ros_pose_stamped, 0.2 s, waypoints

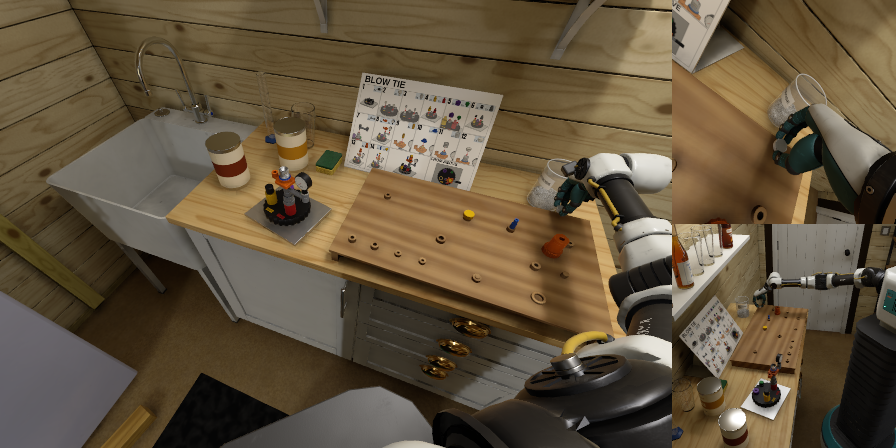R 365 -788 994, 0 0 -100, 77 -63 0, 17, tips 15 31 124, 24 63 125, 6 63 125, -10 42 57, -22 41 51. Base. Head -21 48. Camera 64 -36 1548, 62 -24 -75, -36 -93 0
pose: {position: {x: 0.3648, y: -0.7877, z: 0.9936}, orientation: {x: -0.904, y: -0.428, z: 0.000, w: 0.001}}
gripper: {position: 0.0169}
thumb: {thumb_x: 0.0152, thumb_y: 0.0313, thumb_z: 0.1243}
index: {index_x: 0.0236, index_y: 0.0632, index_z: 0.1251}
middle: {middle_x: 0.0062, middle_y: 0.0632, middle_z: 0.1253}
ring: {ring_x: -0.0102, ring_y: 0.0416, ring_z: 0.0567}
little: {little_x: -0.0216, little_y: 0.0406, little_z: 0.0514}
base: {forward: 0.0000, left: 0.0000, turn_left: 0.000}
head: {pan: -0.367, tilt: 0.839}

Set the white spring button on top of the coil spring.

pose: {position: {x: 0.3786, y: -0.7563, z: 1.0020}, orientation: {x: -0.884, y: -0.468, z: -0.002, w: 0.000}}
gripper: {position: 0.0019}
thumb: {thumb_x: 0.0161, thumb_y: 0.0418, thumb_z: 0.1214}
index: {index_x: 0.0228, index_y: 0.0583, index_z: 0.1235}
middle: {middle_x: 0.0060, middle_y: 0.0575, middle_z: 0.1227}
ring: {ring_x: -0.0105, ring_y: 0.0419, ring_z: 0.0565}
little: {little_x: -0.0214, little_y: 0.0411, little_z: 0.0508}
base: {forward: 0.0000, left: -0.0002, turn_left: 0.000}
